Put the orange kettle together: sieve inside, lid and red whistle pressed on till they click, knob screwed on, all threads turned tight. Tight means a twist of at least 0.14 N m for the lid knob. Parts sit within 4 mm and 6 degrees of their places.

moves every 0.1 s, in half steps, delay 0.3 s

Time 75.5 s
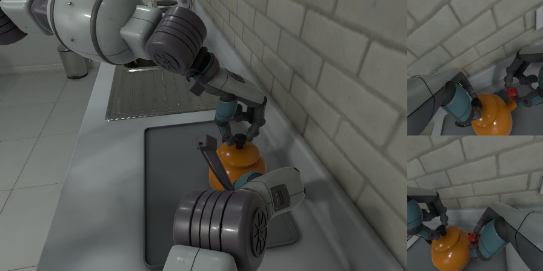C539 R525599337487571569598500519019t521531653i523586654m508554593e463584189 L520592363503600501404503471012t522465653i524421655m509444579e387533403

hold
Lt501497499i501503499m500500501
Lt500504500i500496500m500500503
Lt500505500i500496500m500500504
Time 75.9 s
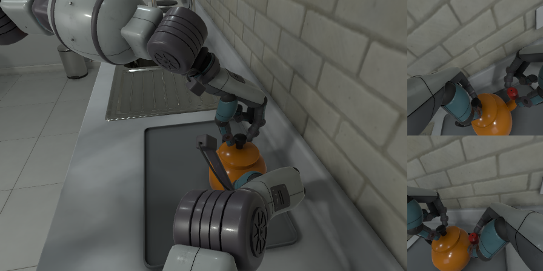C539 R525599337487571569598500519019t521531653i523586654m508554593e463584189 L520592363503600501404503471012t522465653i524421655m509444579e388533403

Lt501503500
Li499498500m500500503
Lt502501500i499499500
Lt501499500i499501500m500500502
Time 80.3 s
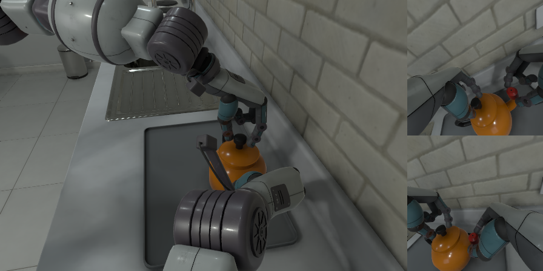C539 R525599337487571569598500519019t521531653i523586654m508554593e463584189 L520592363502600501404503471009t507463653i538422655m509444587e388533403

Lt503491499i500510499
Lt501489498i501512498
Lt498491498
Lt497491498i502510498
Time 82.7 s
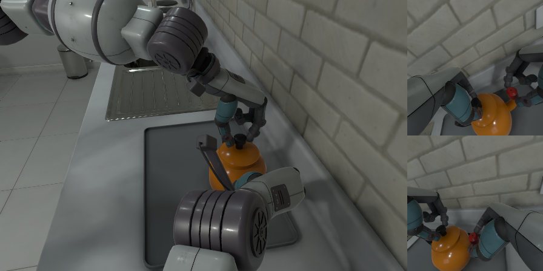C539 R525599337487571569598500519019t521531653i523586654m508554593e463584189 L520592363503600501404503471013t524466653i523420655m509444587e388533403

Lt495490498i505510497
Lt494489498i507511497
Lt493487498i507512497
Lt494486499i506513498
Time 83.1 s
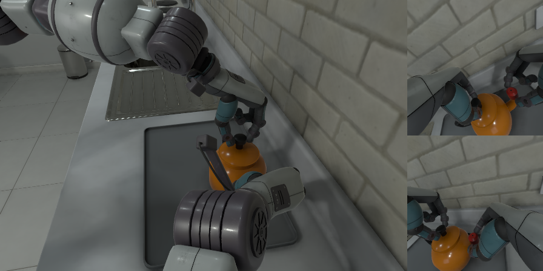C539 R525599337487571569598500519019t521531653i523586654m508554593e463584189 L520592363503600501404503471012t521465653i525420655m509444587e388533403

Lt496485499i504513498
Lt498486499i502513498
Lt496495499i503504499
Lt495499499i504500499
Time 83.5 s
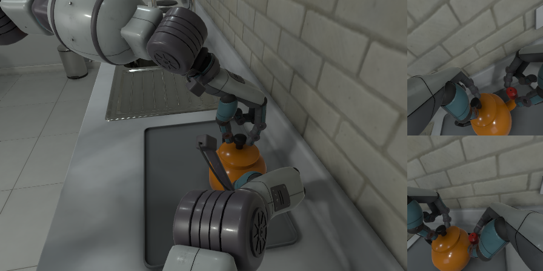C539 R525599337487571569598500519019t521531653i523586654m508554593e463584189 L520592363502600501404503471007t511462653i536425655m509444587e388533403

Lt496501499i504498499
Lt500504500i500495500
Lt508508500i492491500
Lt516510500i484490500
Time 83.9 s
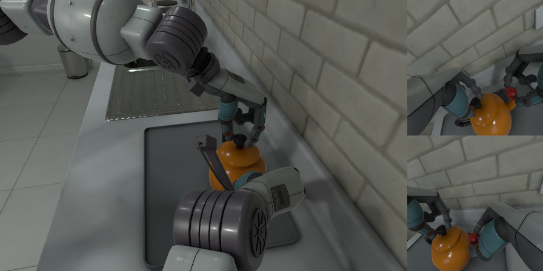C539 R525599337487571569598500519019t521531653i523586654m508554593e463584189 L520592363502600501404503471002t504459653i541428655m509444587e388533403

Lt519508500i483493500
Lt514502500i489499500
L500502500t507495499i496505499
Lt502489499i500510499
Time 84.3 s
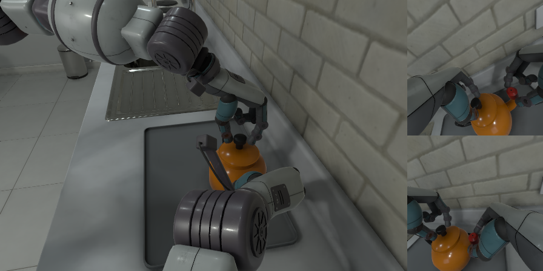C539 R525599337487571569598500519019t521531653i523586654m508554593e463584189 L520592363502600501404503471015t514467653i531418655m509444587e388533403

Lt501489498i501511498
Lt498491498
Lt496491498i502510498
Lt495491498i504510498
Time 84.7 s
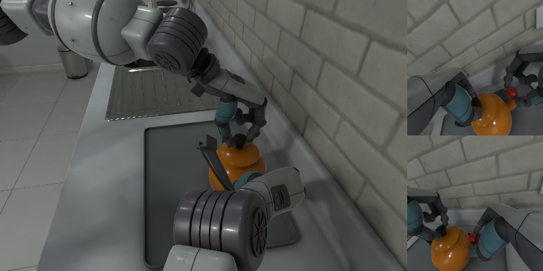C539 R525599337487571569598500519019t521531653i523586654m508554593e463584189 L520592363503600501404503471012t524465653i524420655m509444587e388533403

Lt493490498i506511497
Lt493488498i507512497
Lt493486498i507513497
Lt494485499i505513498
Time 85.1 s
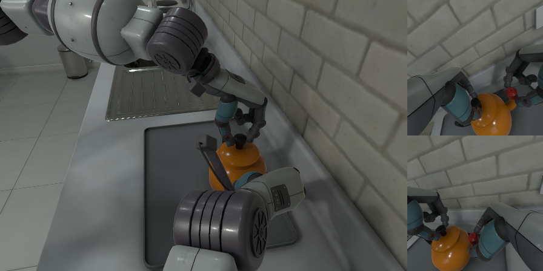C539 R525599337487571569598500519019t521531653i523586654m508554593e463584189 L520592363503600501404503471012t521465653i526421655m509444587e388533403

Lt497485499i503513498
Li500512498
Lt496497499i504501499
Lt495500499i505498499
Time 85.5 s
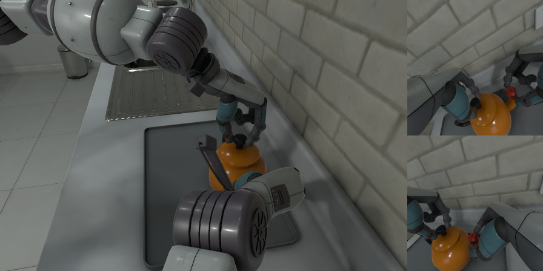C539 R525599337487571569598500519019t521531653i523586654m508554593e463584189 L520592363502600501404503471005t509461653i537426655m509444587e388533403

Lt497502500i503496500
Lt504507500i496492500
Lt513510500i487491500
Lt519509500i482492500
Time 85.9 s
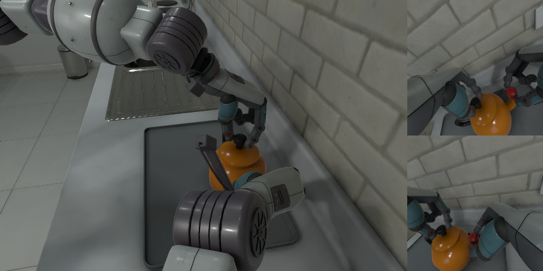C539 R525599337487571569598500519019t521531653i523586654m508554593e463584189 L520592363502600501404503471002t504458653i542427654m509444587e388533403

Lt516505499i486496500
Lt509498499i492502500
Lt503492499i498509499
Lt501489499i501512499
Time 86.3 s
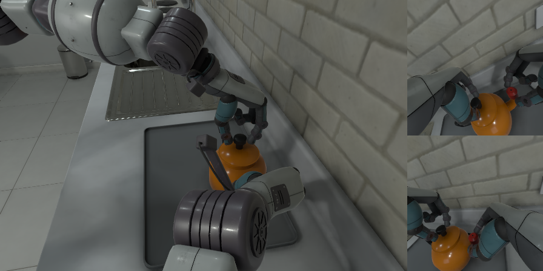C539 R525599337487571569598500519019t521531653i523586654m508554593e463584189 L520592363502600501404503471016t518468653i528417655m509444587e388533403

Lt499490499i502511498
Lt497491498
Lt496491498i504510497
Lt494490498i505511497
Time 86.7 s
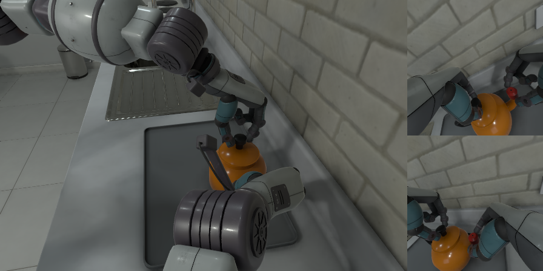C539 R525599337487571569598500519019t521531653i523586654m508554593e463584189 L520592363503600501404503471012t524465653i523420656m509444587e388533403

Lt493488498i507511497
Lt493487498i507512497
Lt494486498i506513497
Lt496486498i504514497
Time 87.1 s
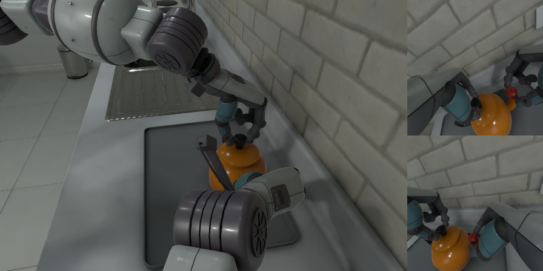C539 R525599337487571569598500519019t521531653i523586654m508554593e463584189 L520592363502600501404503471012t519465653i527421655m509444587e388533403

Lt498486499
Lt495496500i503503500
Lt495499500i504499500
Lt496501500i504498500
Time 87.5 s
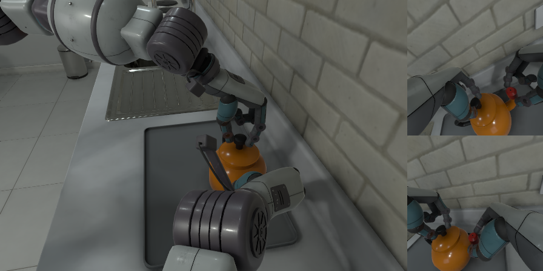C539 R525599337487571569598500519019t521531653i523586654m508554593e463584189 L520592363502600501404503471004t508460653i538427655m509444587e388533403

Lt502505500i499495500
Lt510509500i491491500
Lt517510500i483491500
Lt518507499i483493500
